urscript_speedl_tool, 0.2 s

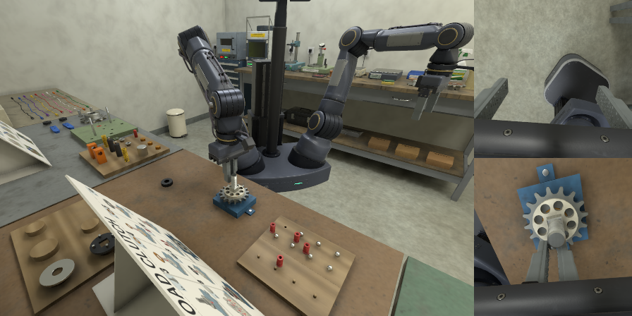R -25 379 555, 0 100 0, -76 0 -65, 10. L 620 242 724, 0 100 0, -79 0 -61, 110. Base. Camera 464, -1 49 87, 100 1 0

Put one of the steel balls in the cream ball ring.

speedl(in_tool([0.001, 0.000, 0.021, 0.02, 0.05, -0.04]), a=5) # right
rq_move(240) # right
speedl(in_tool([0.000, 0.000, 0.000, 0.00, 0.00, 0.00]), a=5) # left
rq_move(0) # left
set_base([0.000, 0.000, 0.00])
